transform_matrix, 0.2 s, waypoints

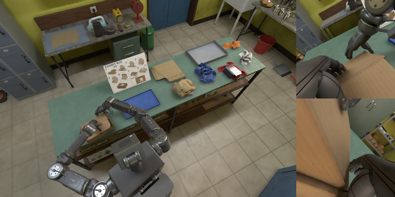R 664 -46 883, 10 0 -100, 39 92 4, 81, tips 12 -11 103, 17 89 104, 3 89 105, -11 90 102, -23 85 87. L 540 42 977, -7 -23 -97, -100 6 6, 80, tips 12 7 104, 18 -85 105, 3 -86 105, -10 -86 102, -24 -86 87. Base. Camera -106 30 2177, 42 -33 -85, -63 -77 -1
right matrix: -0.917 0.386 0.097 0.664 0.388 0.922 -0.001 -0.046 -0.089 0.037 -0.995 0.883; gripper: 0.081; thumb: 0.012 -0.011 0.103; index: 0.017 0.089 0.104; middle: 0.003 0.089 0.105; ring: -0.011 0.090 0.102; little: -0.023 0.085 0.087
left matrix: -0.045 -0.996 -0.073 0.540 -0.972 0.060 -0.228 0.042 0.232 0.061 -0.971 0.977; gripper: 0.080; thumb: 0.012 0.007 0.104; index: 0.018 -0.085 0.105; middle: 0.003 -0.086 0.105; ring: -0.010 -0.086 0.102; little: -0.024 -0.086 0.087
base: 0.000 0.000 0.000

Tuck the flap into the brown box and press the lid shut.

right matrix: -0.917 0.386 0.094 0.664 0.388 0.922 0.001 -0.046 -0.087 0.037 -0.996 0.883; index: 0.018 0.089 0.105; ring: -0.010 0.090 0.102; little: -0.023 0.087 0.086
left matrix: -0.123 -0.953 0.276 0.545 -0.972 0.061 -0.226 0.039 0.198 -0.296 -0.934 0.961; gripper: 0.060; thumb: 0.013 -0.009 0.105; index: 0.018 -0.079 0.106; middle: 0.003 -0.083 0.105; ring: -0.010 -0.080 0.102; little: -0.024 -0.080 0.090
